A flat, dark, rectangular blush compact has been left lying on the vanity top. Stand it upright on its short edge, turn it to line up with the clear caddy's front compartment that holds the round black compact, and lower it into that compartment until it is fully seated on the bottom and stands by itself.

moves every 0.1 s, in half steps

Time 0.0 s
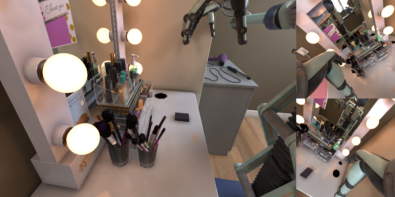C529 R563521453501600500401501516096t515488623i521606624m504606625r487607622e641507506 L536513342500600500599500483096t515512623i521394624m504394625r487393622e571483257

R504500500 L503500499
L504498500m500502500
Li498500500m500519499r500511501
Li496500500m500544485r500542494
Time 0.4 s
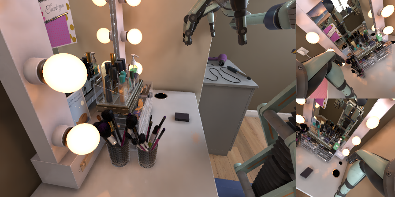C529 R563522453501600500401501516096t515488623i521606624m504606625r487607622e641507506 L536513342501600500599499483096t515512623i520394624m504406625r487401622e571483257

Li495500500m501555462r502563467
Lm502541456r503551448
Li498500500m502517469r503523456
Lm501504488
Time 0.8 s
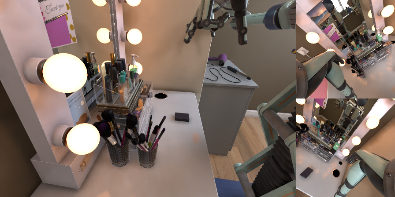C529 R563522453501600500401501516096t515488623i521606624m504606625r487607622e641507506 L536513342501600500599499483071t515512623i516396624m506456581r490461575e571483257

Lm500501494r500500492
Li499500500m500500496r500499496
L503508512500504500500t500497501i500504501
L503522532500510500500t500493501i500507501
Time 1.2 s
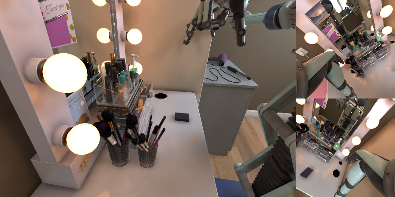C529 R563521453501600500401501516096t515488623i521606624m504606625r487607622e641507506 L536514344501600499598499481069t515511623i515398625m506456575r490460566e570483257

L502536554501520498500t500490501i500508501m500500499
L503548570503528497500t500494500i500507500
L504558577503532497500t500495500i500505500
L504560577503534497500t500496501i500505501
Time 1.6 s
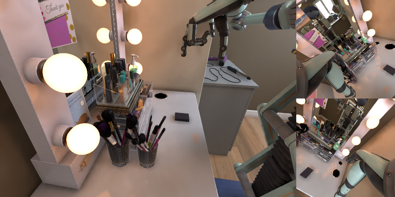C529 R563522453501600500401501516096t515488623i521606624m504606625r487607622e641507506 L536526359503600501592497460055t515502624i515407625m506456574r490460566e564489265

L503558574503534497500t500497500i500501500e474538543
L503558570503534497500
L503556565503536497500
L504556563503536497500
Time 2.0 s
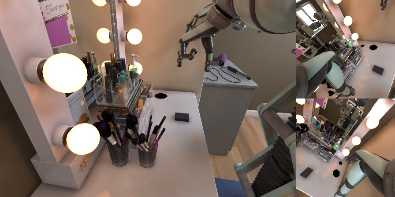C529 R563522453501600500401501516096t515488623i521606624m504606625r487607622e641507506 L536537373506600501580496440052t515499624i515407625m506456574r490460566e559497274

L503556561503534497500
L504558559503534497500
L504558559504536495500
L503556556504534495500
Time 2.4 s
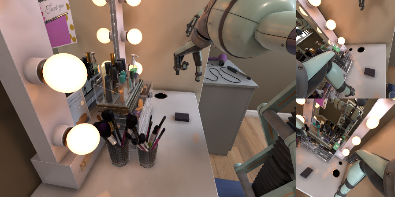C529 R563522453501600500401501516096t515488623i521606624m504606625r487607622e641507506 L536552388510599501558495419053t515499624i515407625m506456574r490460566e556505283

L502558554503534497500
L503562552503534497500e494536552
L503564552503534497500
L503566550503536497500
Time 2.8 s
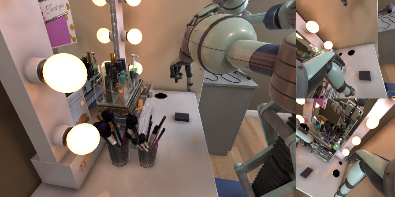C529 R563521453501600500401501516096t515488623i521606624m504606625r487607622e641507506 L536566400513599500534496406053t515499624i515407625m506456574r490460566e555513294

L506568549503536497500
L504572548503534497500
L503578546503534497500
L504584544503536497500
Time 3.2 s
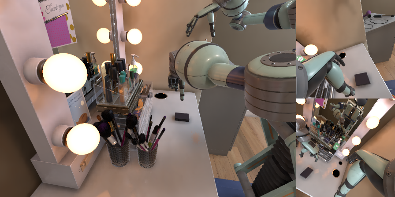C529 R563522453501600500401501516096t515488623i521606624m504606625r487607622e641507506 L536583410516599499508497400053t515499624i515407625m506456574r490460566e556523308

L505586537503534497500
L506586531503530497500
L505580522503526499500
L508568512502518501500
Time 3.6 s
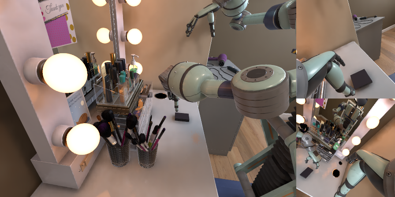C529 R563522454501600500401501516096t515488623i521606624m504606625r487607622e641507506 L537602417518598497486500401053t515499624i515407625m506456574r490460566e562535324

L506554505502510501500
L504540500
L505522498
hold
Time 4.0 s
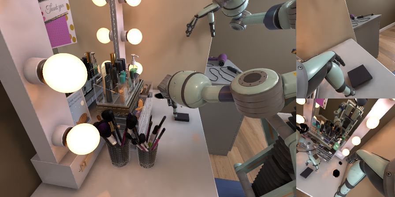C529 R563522453501600500401501516096t515488623i521606624m504606625r487607622e641507506 L537610418518598497483500401053t515499624i515407625m506456574r490460566e567539331

L506496496
hold
hold
hold
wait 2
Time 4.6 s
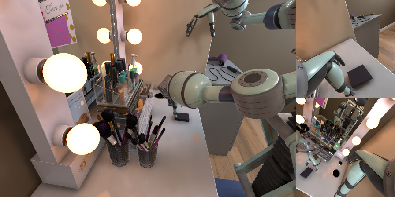C529 R563522453501600500401501516096t515488623i521606624m504606625r487607622e641507506 L537610417518598497483500401053t515499624i515407625m506456574r490460566e567539331

L506494496
hold
hold
Lt500499500i500502500
L504496495t500497500i500504500
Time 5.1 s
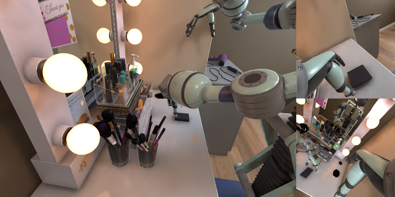C529 R563522453501600500401501516096t515488623i521606624m504606625r487607622e641507506 L537610417518598497483500401052t515499624i515408625m506456574r490460566e566539330

L508498493499500502500t500492501i500508501m500500499r500500498
L509502491t500498500i500501500m500500501r499500500
L509502491m500500501
L509502491r500500501
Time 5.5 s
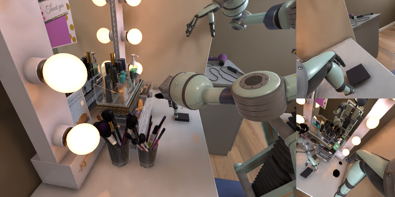C529 R563522453501600500401501516096t515488623i521606624m504606625r487607622e641507506 L538611416518598497483500401047t516496624i515411625m506456575r490460566e566540329

L506504492e505496518
L505506494501500503500m500500499
L504504495
L508506497
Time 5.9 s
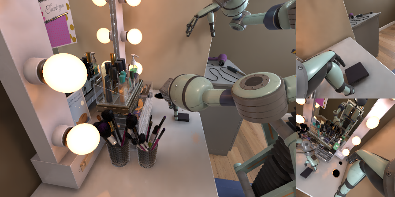C529 R563522453501600500401501516096t515488623i521606624m504606625r487607622e641507506 L538614415517599497483500401048t515496624i515410625m506456574r490460566e566540328

L505504498
L505504498
L506504496
L506506496
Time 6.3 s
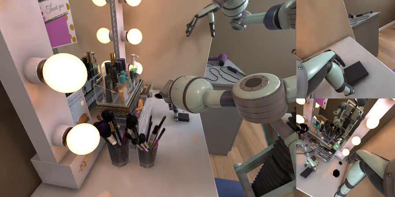C529 R563522453501600500401501516096t515488623i521606624m504606625r487607622e641507506 L538616415517599497483500401048t515496624i515410625m506456574r490460566e567541329

L503504497
L503504497
L506504496
L506504496
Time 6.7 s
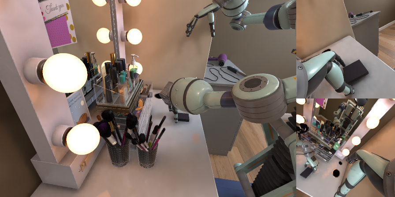C529 R563522453501600500401501516096t515488623i521606624m504606625r487607622e641507506 L538618415517599497483500401048t515496624i515410625m506456574r490460566e568542330

L506504496
L506504496
R504500500 L506494496
L505494494t499499500
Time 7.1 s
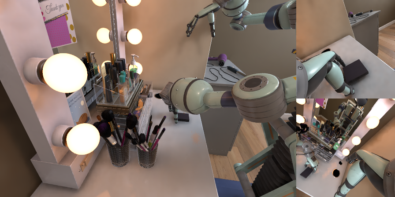C529 R563522453501600500401501516096t515488623i521606624m504606625r487607622e641507506 L538618415516599497483500401048t515497624i515410625m506456574r490460566e568542331

hold
hold
hold
hold
L507494499t500496500i500504500
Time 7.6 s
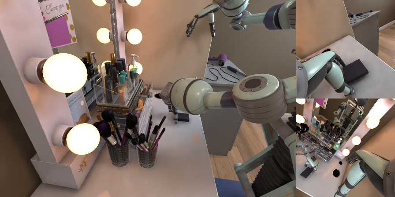C529 R563522453501600500401501516096t515488623i521606624m504606625r487607622e641507506 L538618415517599497483500401048t515496624i515410625m506456574r490460566e568542330

L508494502t500492500i500508500
Lt500489500i500511500
Lt500489500i500511500
Lt500498500i500503500
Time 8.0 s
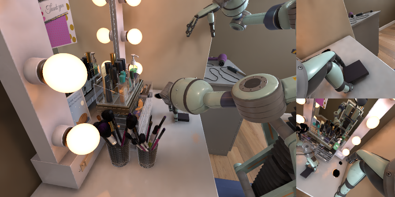C529 R563522453501600500401501516096t515488623i521606624m504606625r487607622e641507506 L538618416517599497483500401033t515487624i515420625m506456574r490460566e568542331

Lt501492500i501508500m500500498r500500498
Lt501484498i501516498m500500497r500500497
Lt502480497i502519497m500500497
Lm500500497r500500497
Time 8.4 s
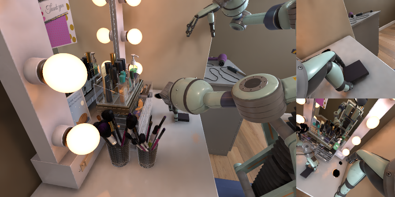C529 R563522453501600500401501516096t515488623i521606624m504606625r487607622e641507506 L538618416517599497483500401031t515485624i515422625m506456571r490459563e568542331

Lt501478496i502521496m500500497r500500497
Lm500500497
Lm500500497r500500497
L506492496
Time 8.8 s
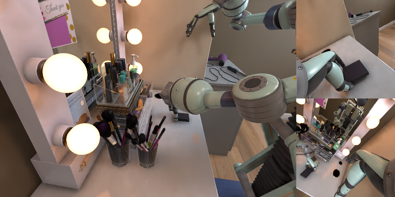C529 R563522453501600500401501516096t515488623i521606624m504606625r487607622e641507506 L538618416517599497483500401031t515485624i515422625m506456567r490459560e568542331

L505474498m500500497r500499497
L503454497500500504500
L499434497502500514500m500500497r500499498
L498424495503498523500
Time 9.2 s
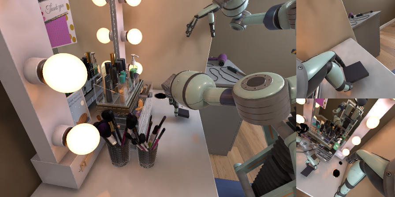C529 R563522453501600500401501516096t515488623i521606624m504606625r487607622e641507506 L537607416509600499483500401031t514485624i515422625m506456564r490458557e565539325

L500418496504498530500
L498412495506500536500m500499499r500499499e471452463
L494412495506500536500e475448469
L492418494506500536500e480454476
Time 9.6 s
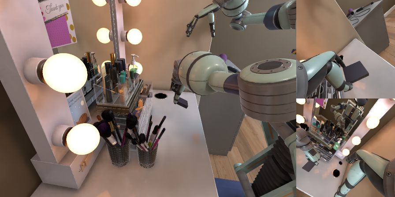C529 R563522453501600500401501516096t515488623i521606624m504606625r487607622e641507506 L535589415483598503484500401031t514485624i515422625m506455563r490457556e558528313

L492424494506500536500
L492428494506500536500
L488428492505500537500
L486432492505500537500
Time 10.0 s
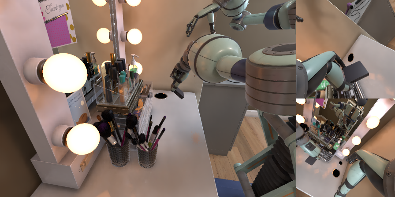C529 R563522453501600500401501516096t515488623i521606624m504606625r487607622e641507506 L530572414456589507484500401031t514485624i515422625m506455563r490457556e555520307

L484434493507500538500
L482436492508500536500
L477436492506500536500
L474440490505500537500
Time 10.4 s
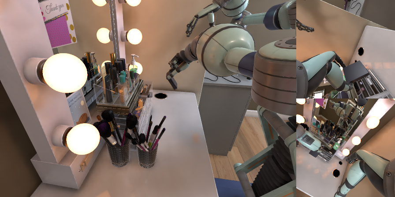C529 R563522453501600500401501516096t515488623i521606624m504606625r487607622e641507506 L524558413433573511484500401031t514485624i515422625m506455563r490457556e555517303

L472442489505500537500
L469442490505500537500
L461444489507500538500
L456446486507500538500
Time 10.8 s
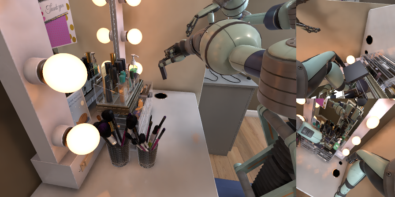C529 R563522453501600500401501516096t515488623i521606624m504606625r487607622e641507506 L514545410415550514484500401031t514485624i515422625m506455563r490457556e555516299

L447450487508500536500
L436454486508498536500
L427462486506498536500e503508499
L422470488505500533500
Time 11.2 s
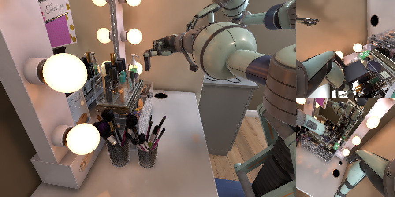C529 R563522453501600500401501516096t515488623i521606624m504606625r487607622e641507506 L498534408404525515484500401031t514485624i515422625m506455563r490457556e556518296

L425478492504500524500
L434490496
L447494500
L462496502
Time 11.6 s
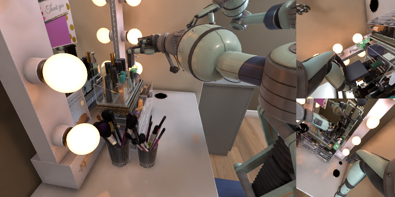C529 R563522453501600500401501516096t515488623i521606624m504606625r487607622e641507506 L484532407403518515484501401031t514485624i515422625m506455563r490457556e555518298

L479496502
L496496500
hold
hold
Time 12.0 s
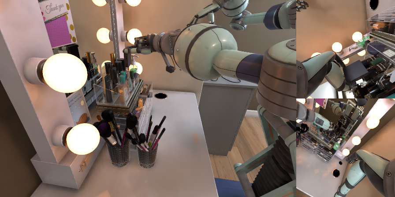C529 R563522453501600500401501516096t515488623i521606624m504606625r487607622e641507506 L481532407403518515484501401031t514485624i515422625m506455563r490457556e555517299

hold
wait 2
L506498501
hold
hold
